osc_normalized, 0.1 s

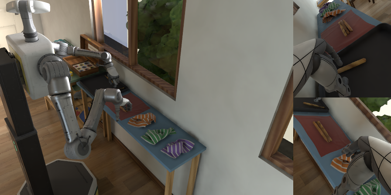R 416 -264 132, 0 0 -100, 90 43 0, 104, tips 9 -10 133, 25 112 135, 6 113 135, -11 113 131. L 626 181 41, 0 0 -100, -1 100 0, 19, tips 16 -25 122, 18 -74 124, 6 -47 80, -11 -43 71. Base. Camera -284 -1373 1137, 52 65 -56, 79 -61 3

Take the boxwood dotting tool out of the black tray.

[0.000, 0.000, 0.000, 0.000, 0.000, 0.000, -1.00, 0.000, 0.000, 0.000, 0.000, 0.000, 0.000, 0.000, 0.000, 0.000, 0.000, 0.000, 0.000, -0.001, -0.017, -0.003, 0.000, 0.000, 0.005, 0.69, -0.005, 0.008, -0.005, 0.000, 0.000, 0.000, 0.000, 0.000, 0.000, 0.000, 0.000, 0.000, 0.000, 0.000, 0.000]
